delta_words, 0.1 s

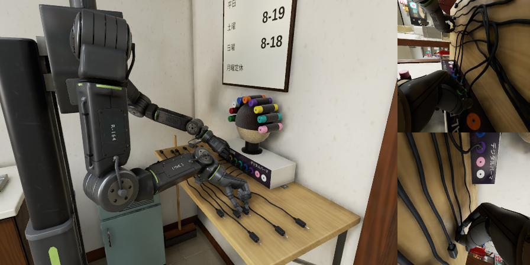R 133 431 597, 31 73 -61, 89 0 46, 4, tips 12 26 105, 13 50 106, 6 37 62, -8 34 56, -18 33 50. L 120 406 931, 61 73 30, -44 0 90, 1, tips 16 -31 104, 13 -52 105, 6 -38 53, -9 -36 47, -19 -35 42. Base. Camera 444, -1 29 96, 100 2 0

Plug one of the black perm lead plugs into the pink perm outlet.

R right 1 down 1 away 1 close 4t501502500i501496499m500500500r500500499l500500500 L left 3 near 3 tipaway 0 open 2t499503500i500500499m500500500r500500501l500500500 B500500500
